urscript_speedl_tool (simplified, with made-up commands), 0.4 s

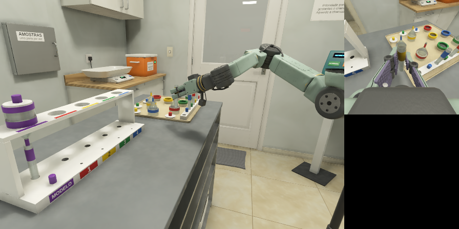R 24 196 882, -64 41 65, 71 0 70, 16. Base. Camera 343, 1 32 95, 100 -2 0

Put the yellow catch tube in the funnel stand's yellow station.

speedl(in_tool([0.016, -0.232, -0.036, 0.31, 0.01, -0.13]), a=5)
rq_move(236)
set_base([0.000, 0.000, 0.000])
